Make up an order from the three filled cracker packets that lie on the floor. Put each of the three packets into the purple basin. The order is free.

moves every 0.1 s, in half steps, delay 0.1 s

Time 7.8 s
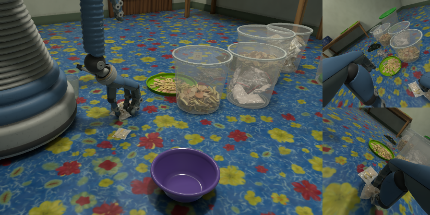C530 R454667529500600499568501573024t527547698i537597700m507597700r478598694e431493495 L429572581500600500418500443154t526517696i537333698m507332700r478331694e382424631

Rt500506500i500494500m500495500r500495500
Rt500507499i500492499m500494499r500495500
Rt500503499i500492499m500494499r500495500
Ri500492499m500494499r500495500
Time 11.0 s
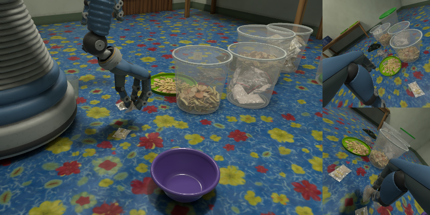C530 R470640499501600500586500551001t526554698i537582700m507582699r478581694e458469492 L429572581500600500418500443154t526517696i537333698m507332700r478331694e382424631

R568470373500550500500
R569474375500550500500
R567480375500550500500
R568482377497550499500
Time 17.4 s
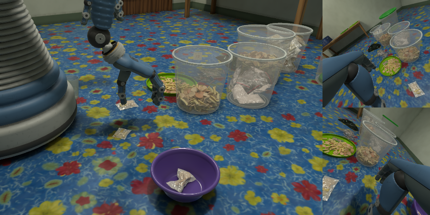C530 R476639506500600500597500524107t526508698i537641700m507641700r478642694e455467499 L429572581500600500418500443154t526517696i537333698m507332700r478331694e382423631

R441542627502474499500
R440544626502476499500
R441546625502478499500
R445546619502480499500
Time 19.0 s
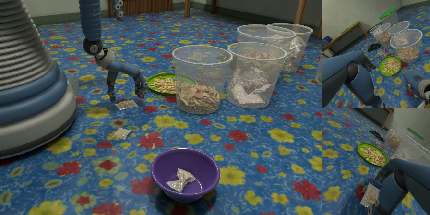C530 R455659552500600500587500549107t526508698i537641700m507641700r478642694e426486511 L429572581500600500418500443154t526517696i537333698m507332700r478331694e382423631

R503536496t500505500i500496500m500496500r500497500
R502530499t500506500i500495500m500495500r500496500
R501522497i500495500m500495500r500496500
R499514498t500505500i500495500m500495500r500495500
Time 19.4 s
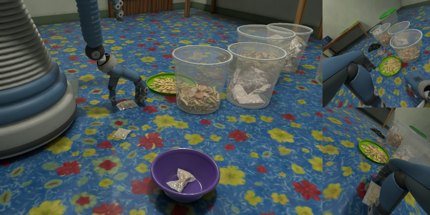C530 R455665552499600500587501549098t526513698i537637700m507637700r478639694e420494505 L429572581500600500418500443154t526517696i537333698m507332700r478331694e382423631

Rt500504500i500495500m500495500r500495500
Rt500504500i500495500m500495500r500495500
R499496498500500500500t500504500i500495500m500495500r500495500
Rt500504500i500495500m500494499r500495500
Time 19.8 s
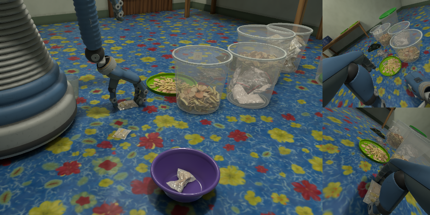C530 R455667552500600500587500549089t526517698i537632700m507632700r478634694e417497502 L429572581500600500418500443154t526517696i537333698m507332700r478331694e382423631

Rt500504500i500495500m500494499r500495500
Rt500504500i500495500m500495500r500495500
Rt500504500i500495500m500495500r500495500
Rt500504500i500495500m500495500r500495500
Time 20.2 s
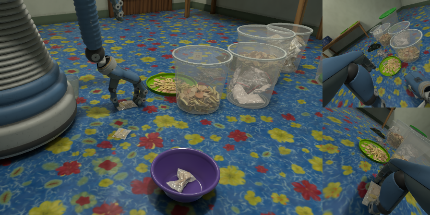C530 R456667552499600500587500549078t527521698i537626700m507625699r478628694e417497502 L429572581500600500418500443154t526517696i537333698m507332700r478331694e382424631

Rt500504500i500495500m500495500r500495500
Rt500504500i500495500m500495500r500494500
Rt500504500i500495500m500495500r500494500
Rt500505500i500495500m500495500r500494500
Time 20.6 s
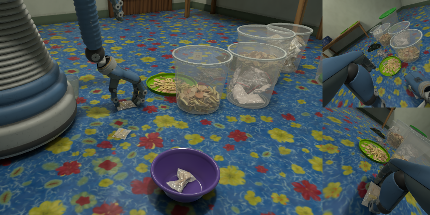C530 R456667552499600500587500549068t527525698i537620700m507619700r478621694e417497502 L429572581500600500418500443154t526517696i537333698m507332700r478331694e382424631

Rt500505500i500495500m500495500r500494500
Rt500505500i500495500m500495500r500494500
Rt500505500i500495500m500495500r500494500
Rt500506500i500495500m500495500r500494500
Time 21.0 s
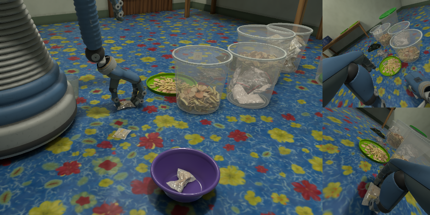C530 R456667552499600500587500549057t527530698i537613700m507613700r478613694e417497502 L429572581500600500418500443154t526517696i537333698m507332700r478331694e382424631

Rt500506500i500495500m500495500r500494500
Rt500506500i500495500m500494500r500494500
Rt500507500i500494500m500494500r500494500
Rt500507500i500494500m500494500r500494500
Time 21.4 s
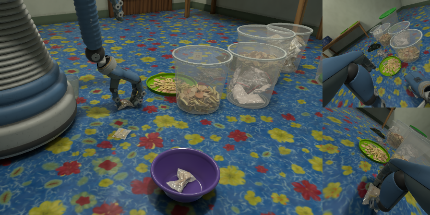C530 R456667552499600500587500549047t526534699i537608700m507607700r478605694e417497502 L429572581500600500418500443154t526517696i537333698m507332700r478331694e382424631

Rt500508500i500494500m500494500r500494500
Rt500508499i500494499m500494499r500494500
Rt500503499i500493499m500493499r500494500
Ri500494500m500494499r500494500
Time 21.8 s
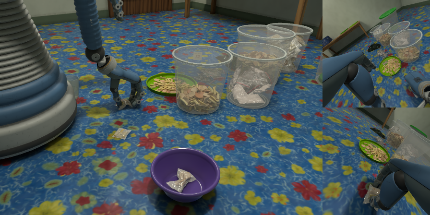C530 R455667552499600500587501549034t526541699i537601700m507600700r478597694e417497503 L429572581500600500418500443154t526517696i537333698m507332700r478331694e382424631

Rm500495500r500494499
Ri500495500m500495500r500494499
Ri500494500m500495500r500494500
Ri500494500m500494500
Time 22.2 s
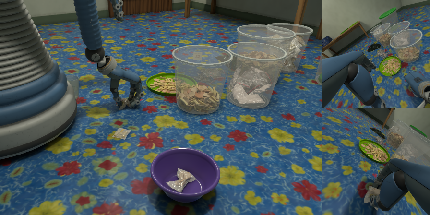C530 R456667552499600500587500549028t526541698i537595700m507594700r478590693e417497502 L429572581500600500418500443154t526517696i537333698m507332700r478331694e382424631

Ri500494500m500495500r500495500
Ri500493499m500494500r500495500
Ri500493499m500494499r500495500
Ri500493500m500494500
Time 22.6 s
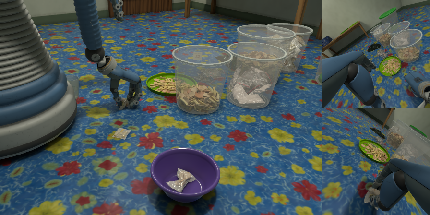C530 R456667552499600500587500549021t526540698i537588700m507587700r478583694e417497502 L429572581500600500418500443154t526517696i537333698m507332700r478331694e382424631

Ri500495500m500494500r500498500
Rt500505500i500496500m500499500
Rt500510499i500497499m500499499
Rt501513498i500496498m500498498
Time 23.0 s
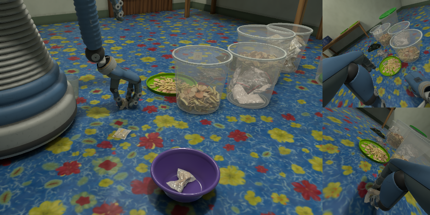C530 R456667552499600500587500549016t526541698i537583700m507582700r478581694e417497502 L429572581500600500418500443154t526517696i537333698m507332700r478331694e382424631

Rt501513498i500494498m500496499
hold
Rt500508499
Rt500508499i499494498m501497499
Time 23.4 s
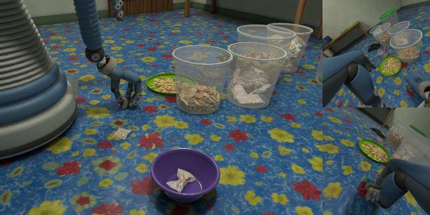C530 R455667552499600500587500549003t527551697i537580700m507580699r478581694e417497502 L429572581500600500418500443154t526517696i537333698m507332700r478331694e382424631

R500492500
R500484500t500508498
R499474498
R499462498
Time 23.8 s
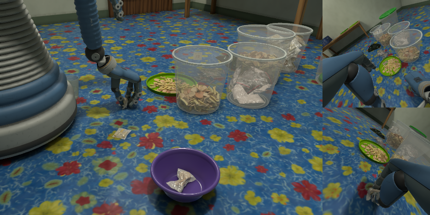C530 R456666552500600500587500549002t527552698i536580700m508579699r478581694e418496503 L429572581500600500418500443154t526517696i537333698m507332700r478331694e382424631

R502452495t501508498
R503442492
R505440487
R507444486
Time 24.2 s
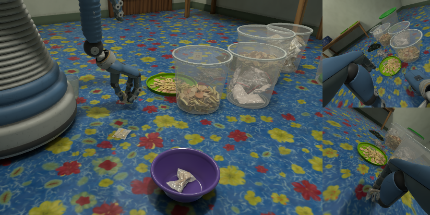C530 R456659551500600501587499549001t526552697i536580700m508579699r478581694e425488509 L429572581500600500418500443154t526517696i537333698m507332700r478331694e382424631

R507458486
R505474491
hold
hold
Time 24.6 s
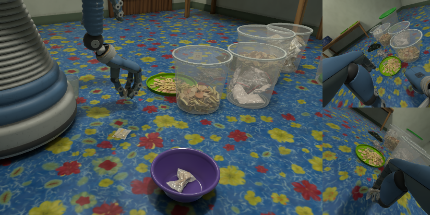C530 R457652550500600501587500549001t526552697i536580700m508579699r478581694e432480513 L429572581500600500418500443154t526517696i537333698m507332700r478331694e382423631

hold
hold
R509490478500502500500
R519484456500504500500
R533476429500508500500
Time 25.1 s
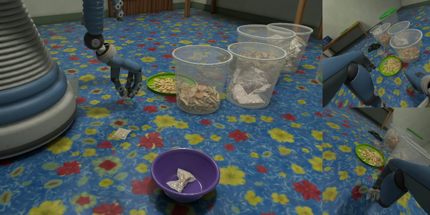C530 R457652549499600500587500549001t527553697i536580700m508579699r478581694e433479513 L429572581500600500418500443154t526517696i537333698m507332700r478331694e382424631

R541472412500510500500
R547468394500512500500
R553466382500514500500
R557466376498518501500
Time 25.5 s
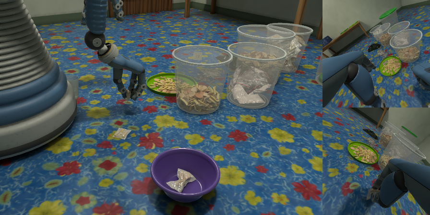C530 R463648536500600500590500544001t527553697i536580700m508579699r478581694e440475510 L429572581500600500418500443154t526517696i537333698m507332700r478331694e382424631

R558468373499520503500
R558468373499522503500
R557470372498522501500
R558470373498522501500
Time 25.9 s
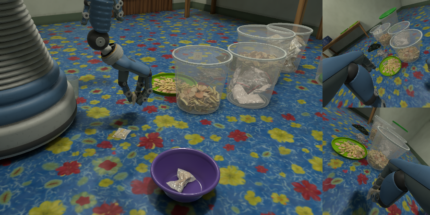C530 R471644519500600501593500536001t527553697i536580700m508579699r478581694e451470502 L429572581500600500418500443154t526517696i537333698m507332700r478331694e382424631

R557472372498524501500e546482443
R559474371500524500500e543484440
R559474373500524500500e541486437
R559478371497524499500
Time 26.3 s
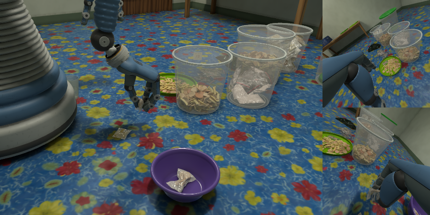C530 R481639495500600501598500522001t526553697i536580700m508579699r478581694e459467492 L429572581500600500418500443154t526517696i537333698m507332700r478331694e382423631

R559480371497524499500
R559482371497524499500
R559484371500524500500
R559488371500522500500
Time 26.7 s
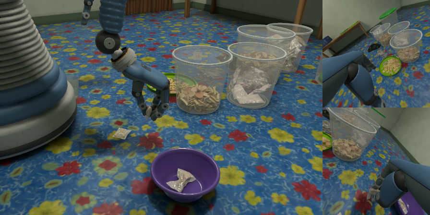C530 R491636474500600500600500509001t526553697i536580700m508579699r478581694e466464481 L429572581500600500418500443154t526517696i537333698m507332700r478331694e382424631

R559492371497522499500
R559496371499520498500
R557502372499520498500
R556508370499518498500
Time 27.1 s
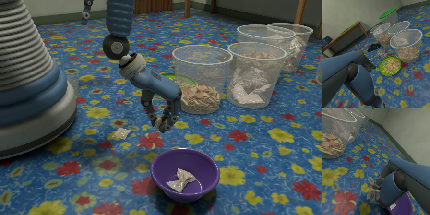C530 R499636456499600500600501498001t526553697i536580700m508579699r478581694e470464468 L429572581500600500418500443154t526517696i537333698m507332700r478331694e382424632

R558516373499516498500
R557528376499512498500
R553542382497510499500
R545556397
